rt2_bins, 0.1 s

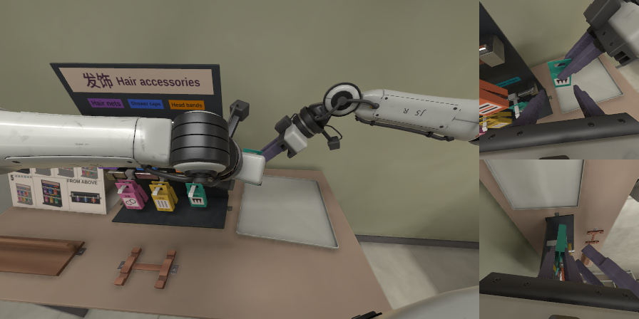R 489 -180 276, 33 55 -76, -80 59 8, 19. L 446 -130 281, 52 -37 -76, -58 -81 0, 74. Base. Head -18 38. Camera 152 -27 577, 75 -24 -62, -31 -95 0

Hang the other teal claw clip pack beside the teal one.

0 128 128 128 128 128 128 227 128 125 128 129 129 127 108 128 128 128 128 128
